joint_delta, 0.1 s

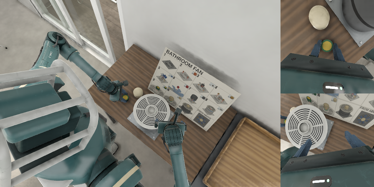R joints 20 47 -31 135 -131 86 15, 383 -160 163, 37 31 -88, 65 -76 0, 110. L joints 64 54 -110 125 -148 49 47, 339 138 26, 29 -30 -91, -71 -70 0, 38. Torso joints 457. Base. Camera 155 -243 1051, 24 30 -92, 73 -68 -4

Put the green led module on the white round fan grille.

R449536555515478488556501 L499499500499499500500490 B500500500
